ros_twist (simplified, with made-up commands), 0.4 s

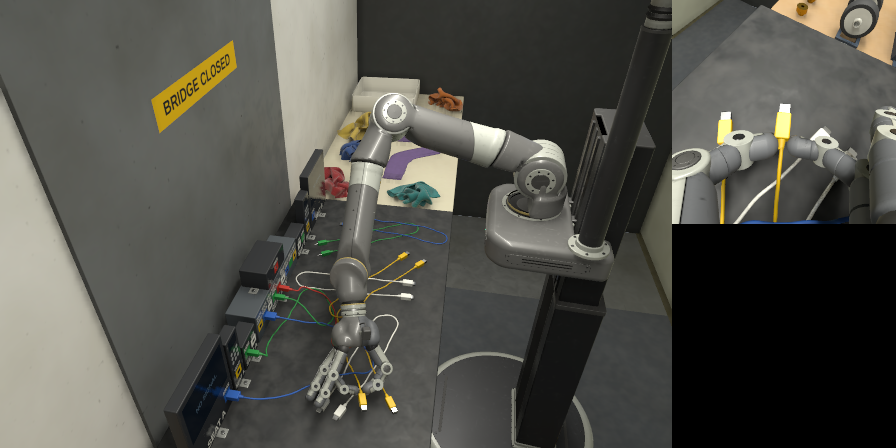R 403 488 45, -24 67 -70, 89 44 11, 8, tips 0 -18 159, 30 102 174, 0 13 160, -30 112 167. Camera 225 1206 1047, 24 -78 -58, -96 -27 -3

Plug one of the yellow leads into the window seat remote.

twist: {linear: {x: 0.097, y: 0.000, z: 0.107}, angular: {x: -0.30, y: 0.02, z: -1.16}}
gripper: {position: 0.000}
thumb: {thumb_x: 0.000, thumb_y: 0.002, thumb_z: -0.003}
index: {index_x: 0.000, index_y: 0.000, index_z: 0.000}
middle: {middle_x: 0.000, middle_y: -0.004, middle_z: -0.005}
ring: {ring_x: 0.000, ring_y: -0.023, ring_z: 0.013}
